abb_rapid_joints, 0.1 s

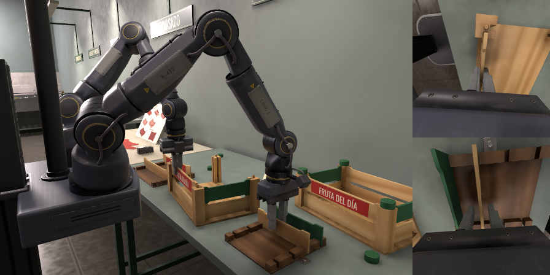R joints 17 45 -13 94 -16 33 75, 456 -391 44, -1 0 -100, -100 -3 1, 28. L joints -27 48 8 114 -40 37 -30, 352 0 110, 0 0 -100, 99 -16 0, 5. Torso joints 582. Base. Camera -83 -917 433, 51 84 -20, 85 -53 -3
T_ROB_R: MoveAbsJ [17.4,45.5,-13.5,94.3,-15.5,33.3,74.7], vmax, fine, tool0;
T_ROB_R: g_MoveTo 28.0;
T_ROB_L: MoveAbsJ [-26.6,47.8,7.9,114.3,-40.3,36.7,-30.4], vmax, fine, tool0;
T_ROB_L: g_MoveTo 5.0;
Set_torso [581.7];
Set_base [0.0,0.0,0.0];

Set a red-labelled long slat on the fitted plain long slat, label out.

T_ROB_R: MoveAbsJ [17.3,46.1,-13.8,94.2,-15.6,32.6,74.9], vmax, fine, tool0;
T_ROB_L: MoveAbsJ [-27.2,49.7,6.5,114.5,-41.8,34.4,-29.1], vmax, fine, tool0;
T_ROB_L: g_MoveTo 0.0;
Set_base [0.0,0.2,0.0];
